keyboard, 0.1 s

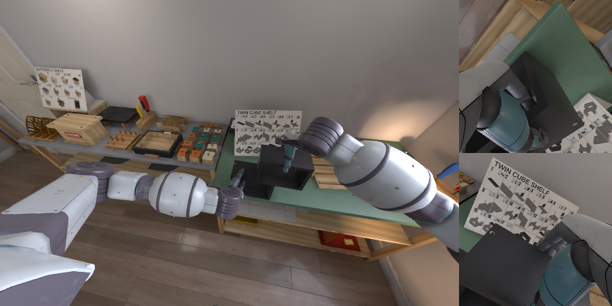R 240 473 453, -2 100 7, 20 -7 98, 110, tips 22 -7 153, 29 124 155, 6 122 154. L 62 619 466, 40 0 92, 0 -100 0, 10, tips 22 -36 155, 29 -66 154, 7 -67 153. Base. Camera 757, 0 71 71, 100 0 0

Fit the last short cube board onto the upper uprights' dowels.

R> r4 x1 thumb 0 -2 -1 index 0 2 -1 middle 0 2 0 L> x10
